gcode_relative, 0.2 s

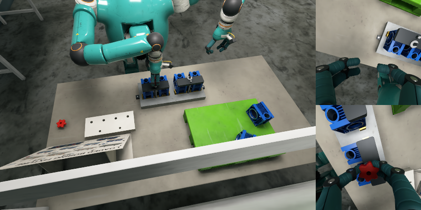R 389 51 161, 0 0 -100, 97 -26 0, 27, tips 0 -24 145, 12 15 148, -12 24 146. L 305 381 221, 0 0 -100, 26 -97 0, 33, tips 0 26 129, 12 -25 131, -12 -24 130. Base. Camera 916 -20 822, -50 7 -87, 17 99 -1

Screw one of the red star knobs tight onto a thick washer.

T1 G91 G1 X1.9 Y-0.1 Z0.0 A0.2 B-0.3 C-15.8 S11.8
T2 G91 G1 X0.0 Y0.0 Z0.0 A0.0 B0.0 C0.0 S33.0
